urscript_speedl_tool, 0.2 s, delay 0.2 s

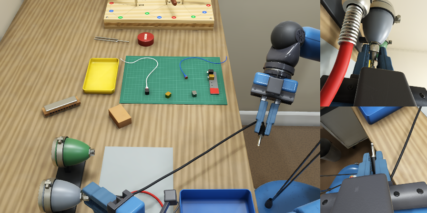R 237 626 568, -27 64 -71, -93 0 36, 11. L -133 636 399, -76 13 64, 0 -98 20, 20. Base. Camera 709, 0 70 72, 100 0 0

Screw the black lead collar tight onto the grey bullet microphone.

speedl(in_tool([0.000, 0.000, 0.000, 0.00, 0.00, 0.00]), a=5) # right
rq_move(255) # right
speedl(in_tool([0.000, 0.001, 0.000, 0.16, 0.00, 0.17]), a=5) # left
rq_move(219) # left
set_base([0.000, 0.000, 0.00])
